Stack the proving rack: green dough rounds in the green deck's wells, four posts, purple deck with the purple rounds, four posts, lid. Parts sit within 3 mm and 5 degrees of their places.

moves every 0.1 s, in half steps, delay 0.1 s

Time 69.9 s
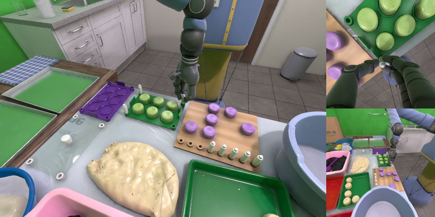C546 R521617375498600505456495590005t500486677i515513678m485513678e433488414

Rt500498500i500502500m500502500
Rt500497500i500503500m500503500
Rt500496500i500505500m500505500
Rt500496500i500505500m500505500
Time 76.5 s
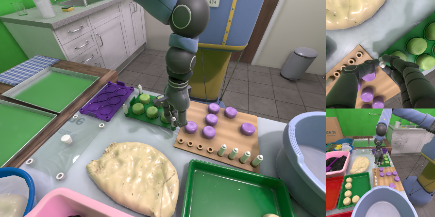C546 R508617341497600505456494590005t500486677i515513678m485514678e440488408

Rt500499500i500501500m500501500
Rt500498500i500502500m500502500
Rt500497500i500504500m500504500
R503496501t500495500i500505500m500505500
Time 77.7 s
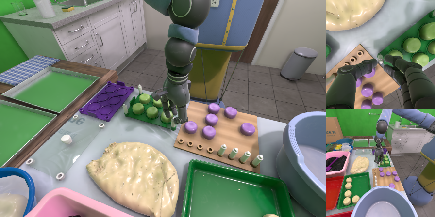C546 R506610343498600504458495590016t500480676i515519678m485518678e438482412

R443476567493516497500
R427490583492520495500
R423498588491524496500e401514609
R423498588489526497500
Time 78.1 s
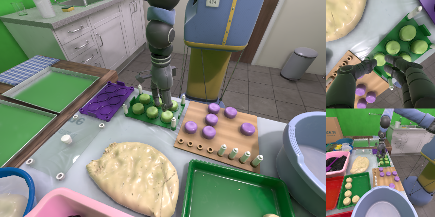C546 R492607358501600498471502596018t500479676i515520678m485519678e419483432

R427496588487528499500
R426498589487528499500
R424500590487530499500e421534634
R424500590487530499500e428534642
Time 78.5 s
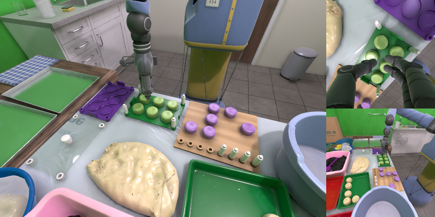C546 R476607376501599488491512599018t500479676i515520678m485519678e401489458

R426498589486530500500e440540641
R426498589487530501500e446546644
R426500589487530501500e454554649
R426500586488528503500e463558648
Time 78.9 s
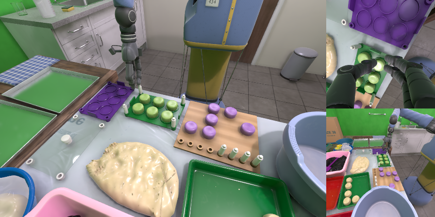C546 R460607394498597478512523597018t500479676i515520678m485519678e390498489

R428498585488528503500
R431502583490524504500
R432512580492522505500
R443522567493518504500
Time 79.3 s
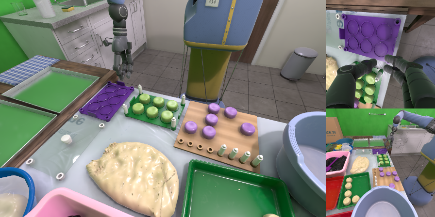C546 R444608412491595471529531591018t500479676i515520678m485519678e385513519

R464530544495512503500
R484526519498508504500
R497514507
hold
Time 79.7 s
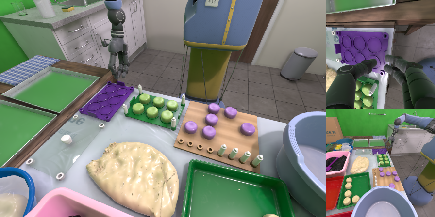C546 R439614417488594469534533588018t500479676i515520678m485519678e385520528

hold
hold
hold
R503514501
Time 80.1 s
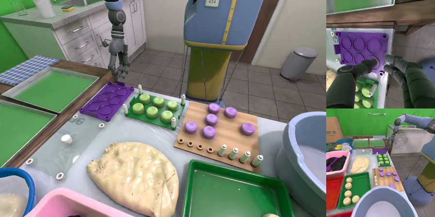C546 R439614418488594469534533588018t500479676i515520678m485519678e385520528

R503534501
R503540501
R503534501
R503526501
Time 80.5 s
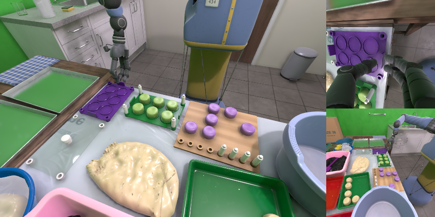C546 R439622417488594469534533588018t500479676i515520678m485519678e385521527

R503518501t500504500i500496500m500495500
R503508501i500495500
Rt500505500m500495500
R503498501t500505500i500495500m500494500
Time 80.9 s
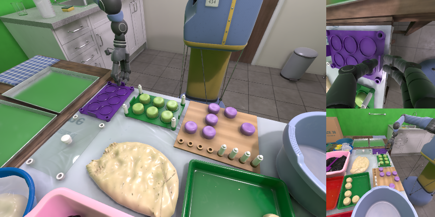C546 R439624417488594469534533588010t500483676i515516678m485515678e385522527

Rt500505500i500495500m500495500
Rt500499500i500495500m500494500
Ri500495500m500500499
R503498501500502500500t500511495i500493497m500492496
Rt500523490i500487494m500486493
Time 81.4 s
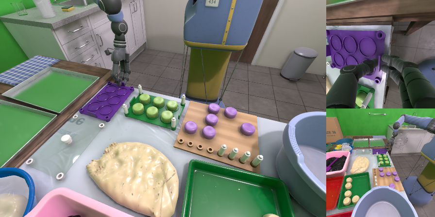C546 R439625417488594469534533588006t500483677i515511679m485512678e385522527

R503496501500500500500t500530485i500482490m500480490
Rm500480491
R503492501t500526486i500481490
R503476501
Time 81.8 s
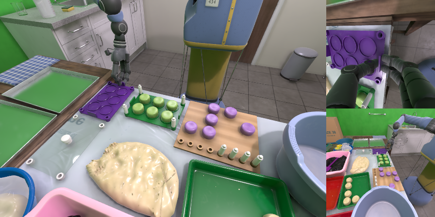C546 R439625417488594470535533588002t500487676i515511677m485511677e385521526

R507456500498502501500
R524432492498516501500
R544416484498530501500
R559420473498536501500
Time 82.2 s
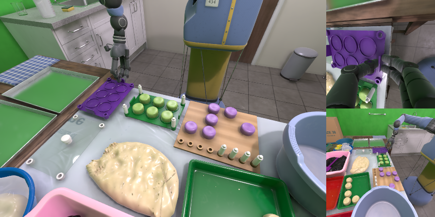C546 R442615416486594470541533585002t500487676i515511677m485511677e385515518

R565434469500536500500
R567452468500534500500
R565464469499532503500e530422363
R567474468499530503500e540420364
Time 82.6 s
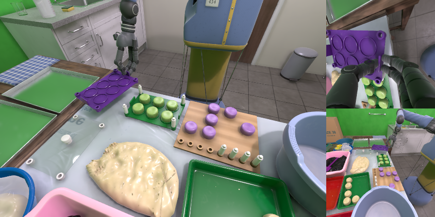C546 R453604411480594474559533574002t500487676i515511677m485511677e388502497

R566480466498530501500e550426372
R567486463498530501500e557436372
R567492460500530500500e564446375
R570494457500532500500e571456376
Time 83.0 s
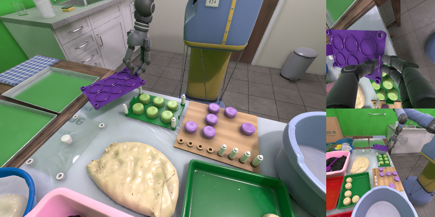C546 R468600403473594480575534557002t500487676i515511677m485511677e402482461

R570496454498536501500e577462379
R573496447498538501500e584466382
R574496445498540501500e587472389
R572496441498540501500e590472399
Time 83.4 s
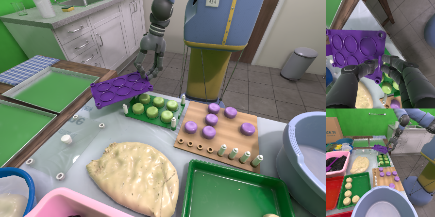C546 R482600392469594487587533536002t500487676i515511677m485511677e420474435

R570498442498540501500e602448415
R566496443500538500500e621422429
R564494441500538500500e632410439
R563494439498540501500e620434444
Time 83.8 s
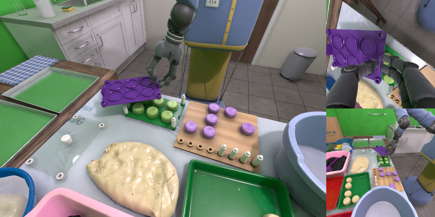C546 R496600380466594497594534510002t500487676i515511677m485511677e445460419

R562496438498542501500e596478442
R563498435500540500500e577508442
R565500431500540500500e593498445
R561502439498536501500e591496453
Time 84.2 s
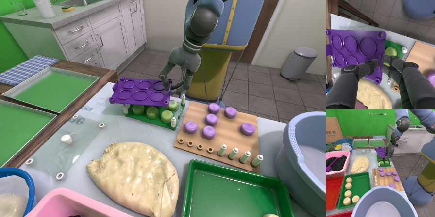C546 R507600368467594506593534485002t500487676i515511677m485511677e460457410

R550504455499526503500e563510461
R531508474498516501500e531522471
R513504490498508501500e512514485
hold
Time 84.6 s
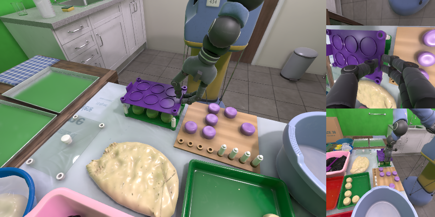C546 R517602358468594513588534466002t500487676i515511677m485511677e473458402

hold
hold
R503504501502498503500
R501510502
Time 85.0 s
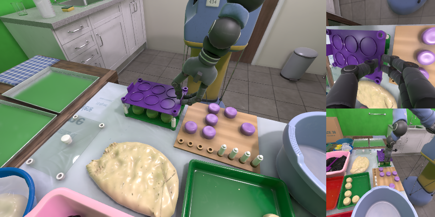C546 R517602358468594512587534465002t500487676i515511677m485511677e474458402

R499514503500498504500
R499514503499498506500
R501514502500498504500
R503512501
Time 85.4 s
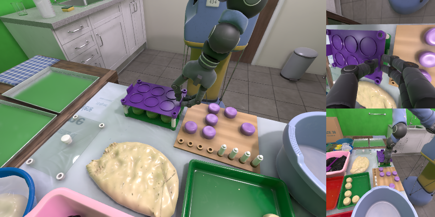C546 R517606358466593512587536467002t500487676i515511677m485511677e475460400

R501508502
R501506502
R501504502
R503502501
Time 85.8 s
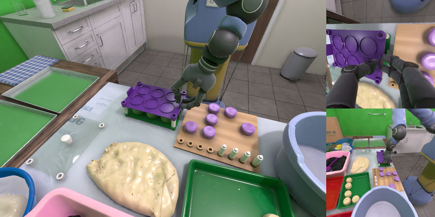C546 R516609358466593512587536467002t500487676i515511677m485511677e475462399

hold
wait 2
Rt500514494i500490496m500490496
Rt500501500i500499500m500499500
Rt500499500i500501500m500501500
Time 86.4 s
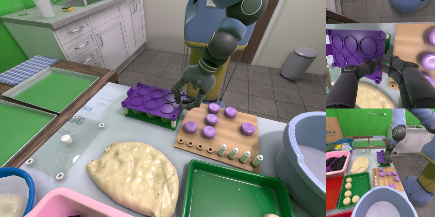C546 R517609358466593512587536467003t500486677i515512677m485511678e475462399

Rt500498500i500503500m500503500
Rt500497499i500504500m500504500
Rt500494499i500507500m500508500
Rt500494499
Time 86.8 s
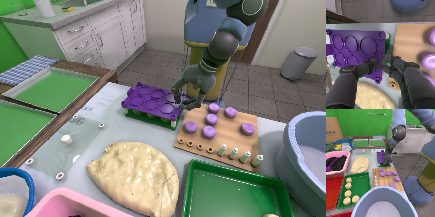C546 R517609358466593512587537467010t500483677i515515678m485514678e475462398

Rt500496500
R502494503
R502480503i500501500
R503464501e497478514
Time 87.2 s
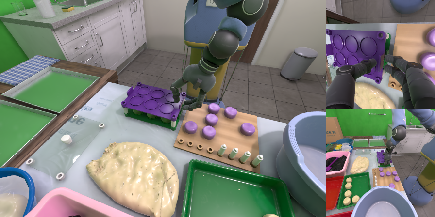C546 R517608358465593513587537467020t500478676i515520678m485520678e475461399

R507458500e504474514
R515464498499498498500
R537488491497492492500
R559512485495484484500t500496500i500506500m500505500
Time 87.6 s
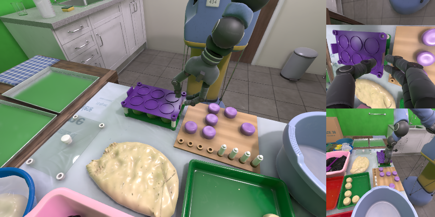C546 R519601358467594511588535468020t500477676i515520678m485520678e476457401

R577534480494474475500t500487500i500514500m500514500e479530489
R585542478493466466500t500484500i500517500m500517500e462540493
R588544478494462464500m500513500e455550493
R583544479495466465500e456558490
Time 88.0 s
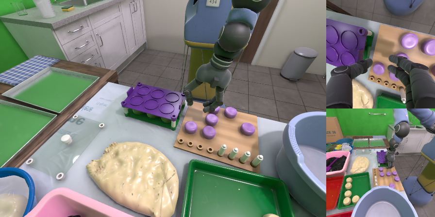C546 R535609353483599503597517485046t500465676i515533678m485533678e473462400

R567534482497474473500e469550489
R548522486498484482500e482536490
R527510495e490520495
R512502500e494508499
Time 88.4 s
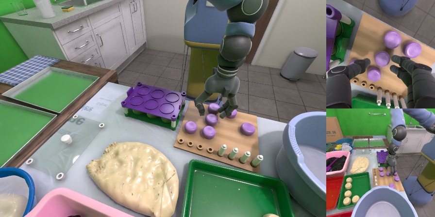C546 R547616349499600500600501501054t500461676i515538678m485538678e468471397

R504498502499500498500
hold
R500502500
R499516498
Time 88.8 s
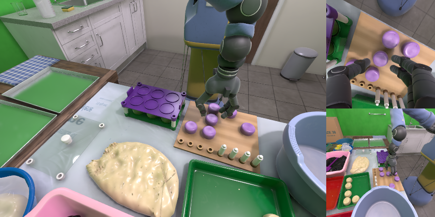C546 R548616349500600500600500501054t500461676i515538678m485538678e468471397

R499530498
R502536499
R503530501t500504500i500496500m500496500
R503518501m500495500
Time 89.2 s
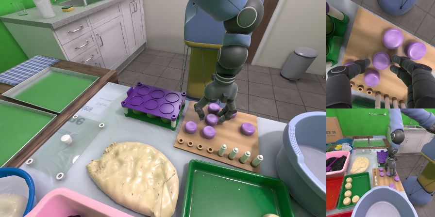C546 R547622349500600500600500501054t500461676i515538678m485537678e468475395

Rt500504500i500496500
Rt500504500i500496500m500495500
Rt500501500i500499500m500499500
Rt500503499i500498499m500498499
hold
R501496502t500504499i500497499m500497499
R501480502i500497500
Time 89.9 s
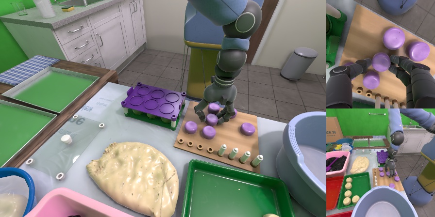C546 R547624349500600500600500501045t500465676i515534677m485533678e468477395

R501456502e497472514
R496426505e488456526
R485406507e479444539
R464408511e464446548
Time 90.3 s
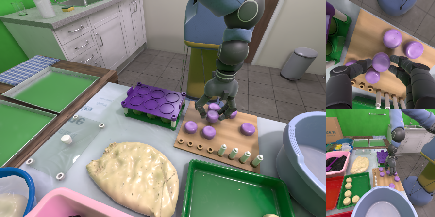C546 R547616349500600500600500501044t500466676i515533678m485532678e467471398

R446424512e453454553
R426450518e440470554
R409470521e431484555
R398486526e423496558
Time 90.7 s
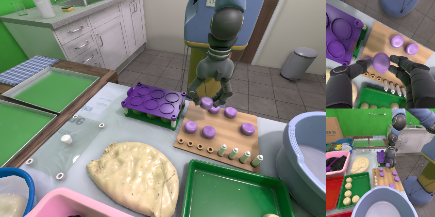C546 R533600352500600499600500501044t500466676i515533678m485532678e453460412

R397494527e424502559
R395498528
R395498528m500498500e408538560
R394498526t500503500e407542563
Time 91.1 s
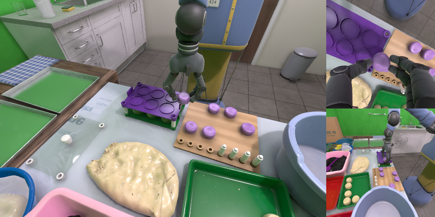C546 R514599357500600500600500501044t500466676i515533678m485532677e441461422

R391500526e409548566
R394496526i500497500e416548569
R395498528m500497500e426540570
R398498526t500503499e442522569
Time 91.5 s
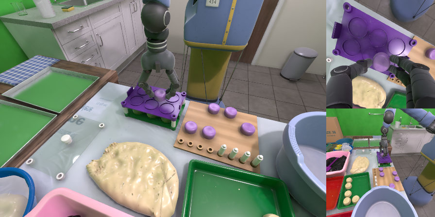C546 R488599363501600500600499501043t500467676i515533678m485532678e418472440

R404496524t500504499i500497499e451514566
R427496519i500497499e465512550
R449498513e476508534
R477498505
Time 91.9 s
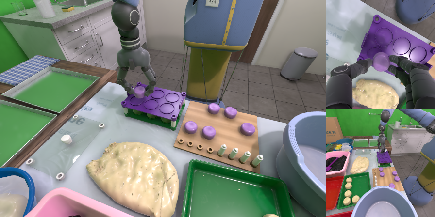C546 R470599367501600500600499501042t500467676i515532678m485531678e411474451

R494496501
hold
hold
R502518499
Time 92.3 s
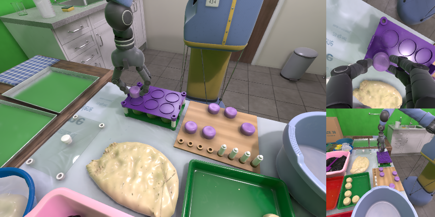C546 R468599368500600500600500501042t500467676i515532678m485531678e410474452

R501538497
R502540499
R503528501
R502512503
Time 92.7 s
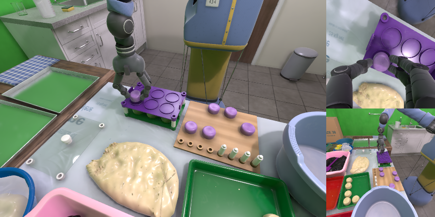C546 R468606367500600500600500501041t500468676i515532678m485531678e410478449

R502502503
hold
hold
R503496501
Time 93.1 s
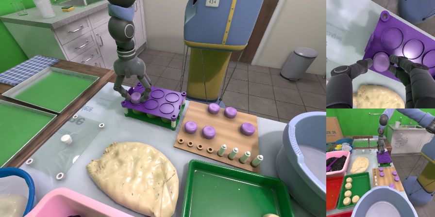C546 R468608367500600500600500501041t500468676i515532678m485531678e410478449

Rt500501500i500499500m500499500
R503494501t500499500i500501500m500501500
Rt500498500i500502500m500502500
Rt500496500i500504500m500504500
Rt500495500i500505500m500505500
Rm500505500
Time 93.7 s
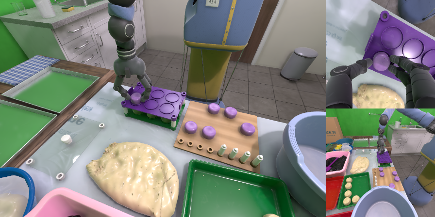C546 R468607367500600500600500501047t500465676i515534678m485533678e410478449

Ri500502500
R501496502
R501482502e500494504
R504466500e503484508
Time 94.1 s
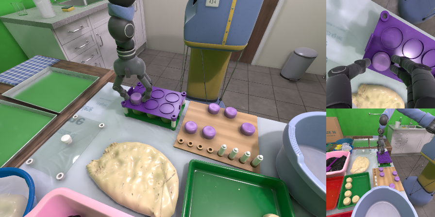C546 R468607367500600500600500501053t500462676i515537678m485537678e410478449

R521460492500496500500e511480495
R540466485500494500500e520482478
R565478471500488500500e536486452
R583490460500484500500e547488435
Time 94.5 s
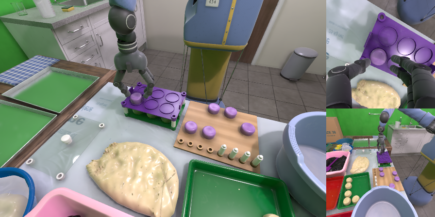C546 R471601366500600500600500504053t500462676i515537678m485537678e412474448

R595498455500480500500e556494423
R596498454500478500500e558494424
R597498456500476500500e560494427
R597500456500474500500e564494429
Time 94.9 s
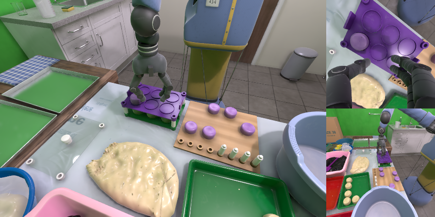C546 R489600356500600500599500517053t500462676i515537678m485537678e424471433

R596500457499474498500e565500431
R595502455499474498500e566500435
R593512456497476499500
R586528460498478501500
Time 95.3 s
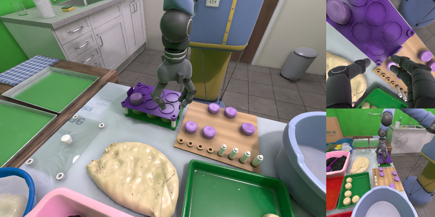C546 R511601346500600501593500537053t500462676i515537678m485537678e443469414

R566546470500480500500
R547560478499482498500
R526556489499488498500
R511542495497494499500e507528481
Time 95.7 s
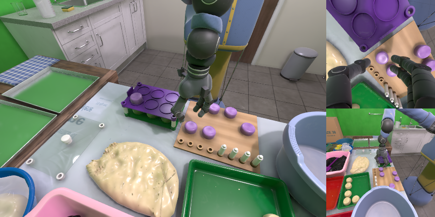C546 R524612340500600501587500550053t500462676i515537678m485537678e452477404

R503520501e503510493
Re499506498
hold
hold
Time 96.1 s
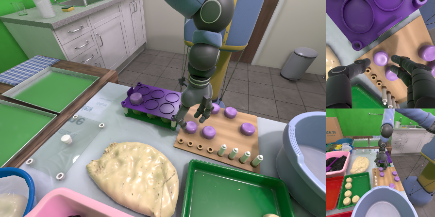C546 R525616339500600500586500551053t500462676i515537678m485537678e452477404

R503516501
R502532499
R500538500
R501530502t500504500i500496500m500495500
